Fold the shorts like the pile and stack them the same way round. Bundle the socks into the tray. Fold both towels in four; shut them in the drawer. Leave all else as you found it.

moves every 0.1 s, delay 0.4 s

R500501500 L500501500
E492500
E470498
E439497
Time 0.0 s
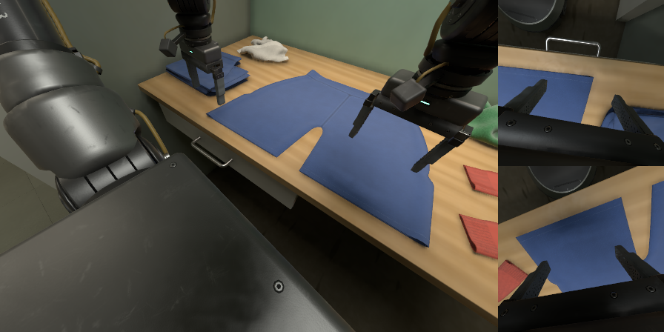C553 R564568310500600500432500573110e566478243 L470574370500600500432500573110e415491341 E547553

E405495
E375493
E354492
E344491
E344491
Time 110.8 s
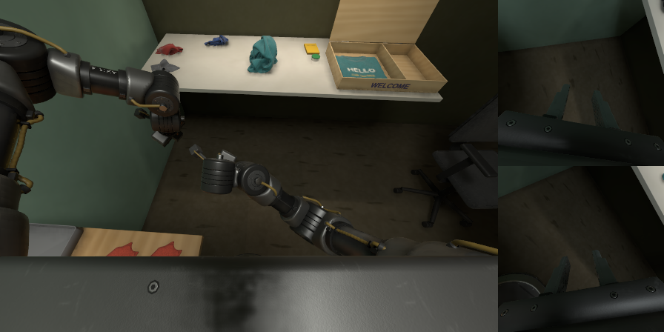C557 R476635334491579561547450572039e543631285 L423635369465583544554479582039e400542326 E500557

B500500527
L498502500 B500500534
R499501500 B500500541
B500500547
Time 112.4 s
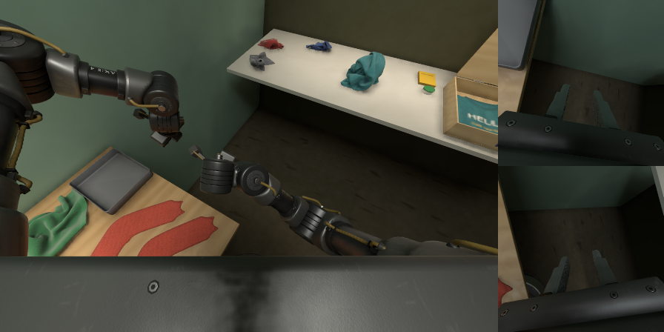C557 R476634335491579561547450572039e541631286 L422635369465583544554479582039e396542323 E500557

B500500589
B500500588
B500500588
B500500585
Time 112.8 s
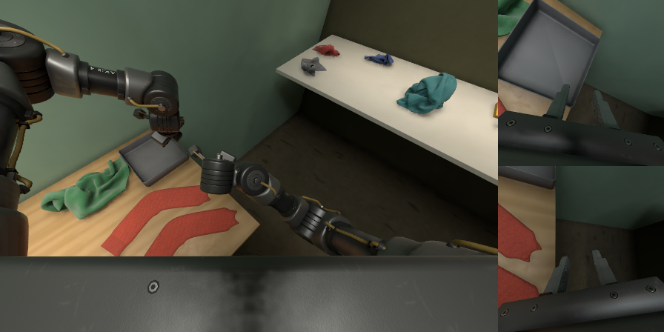C557 R476634335491579561547450572039e541631286 L422635369465583544554479582039e396542323 E500557

B500500583
B500500578
B500500575
B500500570
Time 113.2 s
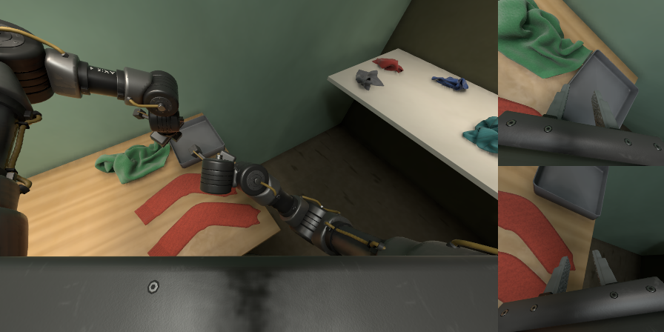C557 R476634335491579561547450572039e541631286 L422634369465583544554479582039e396542323 E500557

L501501500 B500500565
B500500560
B500500554
B500500548
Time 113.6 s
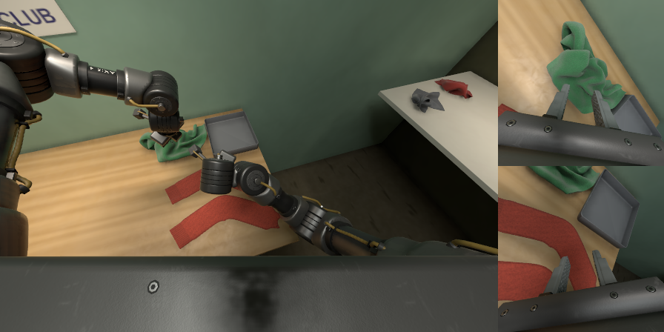C557 R476634335491579561547450572039e541631286 L422634369465583544554479582039e397542324 E500557

B500500542
L501500500 B500500535
R501501500 B500500528
L502501501 B500500521
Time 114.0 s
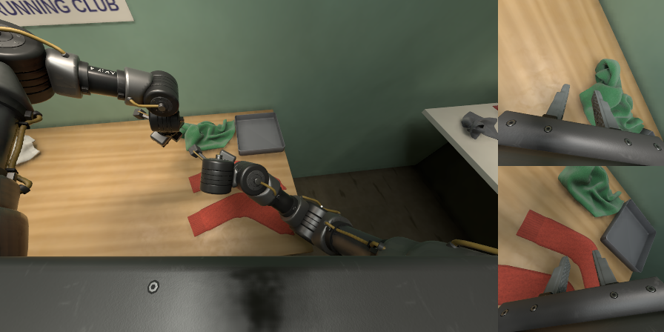C557 R476634335491579561547450572039e542631286 L422635369465583544554479582039e398542325 E500557

R502501500 B500500514
L502501500
hold
hold
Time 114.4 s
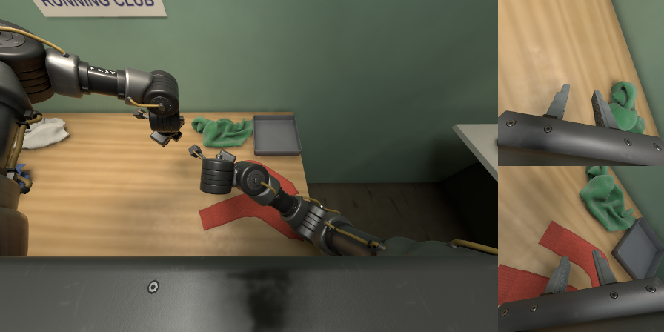C557 R476634335491579561547450572039e543631286 L422634369465583544554479582039e399542326 E500557

hold
hold
hold
R499500500
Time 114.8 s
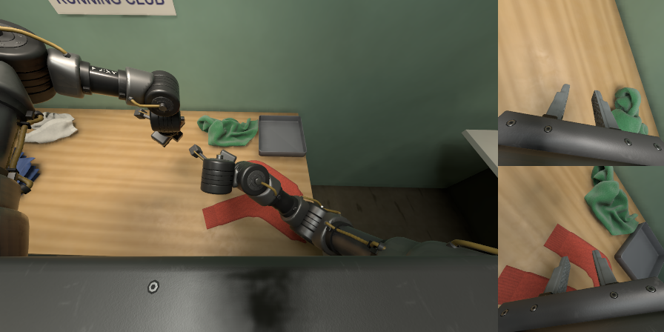C557 R476634335491579561547450572039e543631285 L423635370465583544554479582039e400542326 E500557

R498499501501500502500
R495496503503501504500
R492494504504501506500
R488491505505501509500
R485489506506501511500
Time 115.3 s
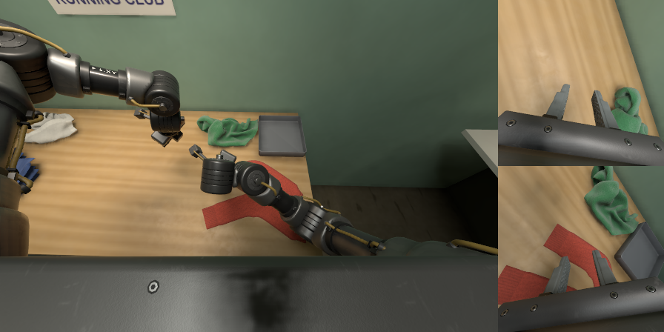C557 R476634335490579561548450572039e543631285 L423635370465583544554479582039e400542326 E500557

R481487506506500513500
R479487504505499515500e507488518
R478487503505499517500e508486519
R478487500503498518500
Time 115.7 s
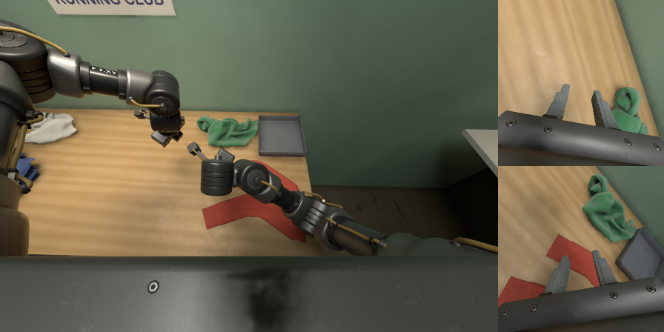C557 R471630337483572567555451568039e546628291 L423635370465583544554479582039e400542326 E500557

R478488498501497519500
R479491495499496520500
R481495493496495519500e516473529
R485499490492494518500e514473526
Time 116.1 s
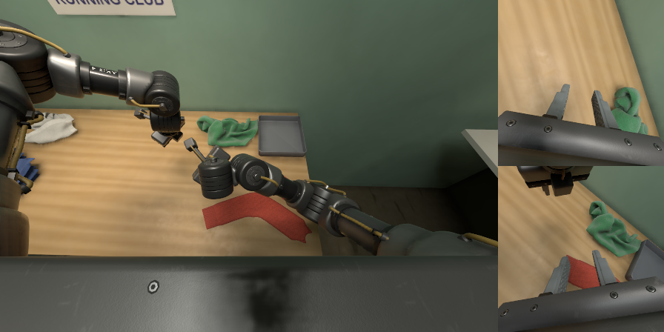C557 R462625338467562571564460565039e549622299 L423635370465583544554479582039e400542326 E500557

R489504488489494516500e515471525
R495510487486495513500e517467526
R502515487482496511500e517464524
R511519488479498508500e519462523
